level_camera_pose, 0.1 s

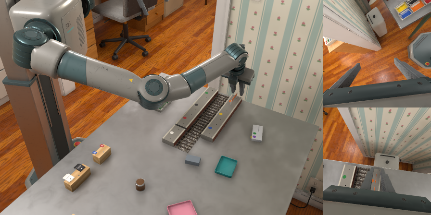R 326 841 1150, 23 90 38, 85 0 -53, 26. L -28 664 1644, 38 92 -5, -73 27 -62, 128. Base. Camera 900, 0 63 78, 100 0 0
R582710537523590538585500447026 L493666661538592495427527438128 B500500500

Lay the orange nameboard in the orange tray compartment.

R582710538523590538585500447019
